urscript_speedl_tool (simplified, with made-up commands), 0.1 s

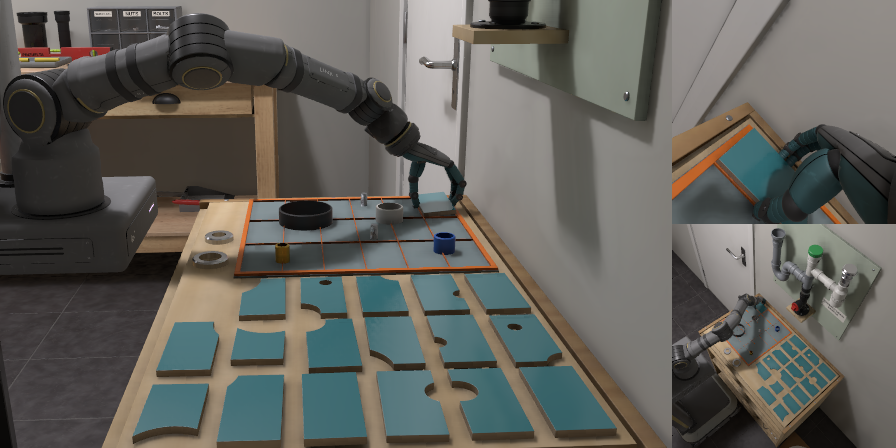R 176 373 1267, 9 100 0, 99 -9 6, 51, tips 12 5 104, 18 68 105, 3 69 105. Base. Camera 406, 0 31 95, 100 0 0

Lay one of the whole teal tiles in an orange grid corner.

speedl(in_tool([0.000, 0.000, 0.000, 0.00, 0.00, 0.00]), a=5)
rq_move(97)
set_thumb([0.001, -0.061, 0.000])
set_index([0.000, 0.041, 0.000])
set_middle([0.000, 0.030, 0.000])
set_base([0.000, 0.000, 0.00])
